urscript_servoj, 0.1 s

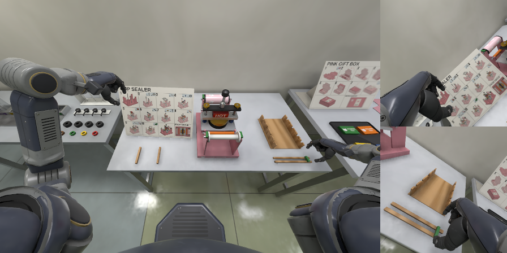R joints 83 51 -39 52 62 -78 -53, 397 -628 818, 0 12 -99, 100 -1 -1, 38, tips 15 10 124, 15 84 126, 6 43 74, -9 40 66, -21 39 60. L joints 55 60 -36 112 56 -95 8, 500 269 1098, 25 -7 -97, -93 25 -26, 25, tips 15 -19 124, 15 -75 126, 6 -43 74, -10 -40 66, -21 -39 59. Torso joints 559. Base. Head 0 52. Camera 108 -1 1413, 61 0 -79, 0 -100 0
servoj([1.4424, 0.8918, -0.6735, 0.9063, 1.0860, -1.3543, -0.9172]) # right
rq_move(153) # right
set_thumb([0.015, 0.010, 0.124]) # right
set_index([0.015, 0.084, 0.126]) # right
set_middle([0.006, 0.043, 0.074]) # right
set_ring([-0.009, 0.040, 0.066]) # right
set_little([-0.021, 0.039, 0.060]) # right
servoj([0.9570, 1.0420, -0.6346, 1.9564, 0.9842, -1.6616, 0.1411]) # left
rq_move(189) # left
set_thumb([0.015, -0.019, 0.124]) # left
set_index([0.015, -0.075, 0.126]) # left
set_middle([0.006, -0.043, 0.074]) # left
set_ring([-0.010, -0.040, 0.066]) # left
set_little([-0.021, -0.039, 0.059]) # left
set_torso([0.559])
set_base([0.000, 0.000, 0.0000])
set_head([0.0002, 0.9079])

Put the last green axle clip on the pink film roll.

servoj([1.4361, 0.9119, -0.6607, 0.8319, 1.0957, -1.3356, -0.9761]) # right
set_thumb([0.015, 0.011, 0.124]) # right
set_index([0.015, 0.084, 0.125]) # right
set_middle([0.006, 0.043, 0.073]) # right
set_ring([-0.010, 0.040, 0.066]) # right
set_middle([0.006, -0.044, 0.074]) # left
set_ring([-0.010, -0.040, 0.065]) # left
set_little([-0.021, -0.039, 0.060]) # left
set_base([0.000, 0.000, -0.0001])
set_head([-0.0027, 0.9062])
